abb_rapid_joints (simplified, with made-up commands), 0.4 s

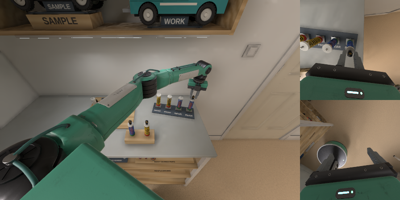R joints 11 78 -16 126 -102 93 -142, 413 -429 145, 0 0 -100, 0 -100 0, 110. L joints 84 6 -84 38 83 -89 -133, 796 89 162, 0 0 -100, 26 -97 0, 25. Torso joints 661. Base. Head 31 41. Camera 128 41 660, 64 38 -66, 51 -86 0
T_ROB_R: MoveAbsJ [11.4,78.0,-16.0,125.6,-102.2,93.3,-142.0], v10, fine, tool0;
T_ROB_R: g_MoveTo 110.0;
T_ROB_L: MoveAbsJ [84.4,5.9,-84.3,38.3,82.7,-88.5,-133.0], v10, fine, tool0;
T_ROB_L: g_MoveTo 24.6;
Set_torso [661.1];
Set_base [0.0,0.0,0.0];
Set_head [30.7,41.4];

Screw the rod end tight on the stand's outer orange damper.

T_ROB_R: MoveAbsJ [11.5,78.0,-15.9,125.6,-102.0,93.4,-142.0], v10, fine, tool0;
T_ROB_L: MoveAbsJ [84.2,5.5,-83.5,37.6,81.9,-89.0,-77.9], v10, fine, tool0;
Set_torso [660.1];
Set_base [0.0,-0.1,0.0];
Set_head [30.5,41.4];
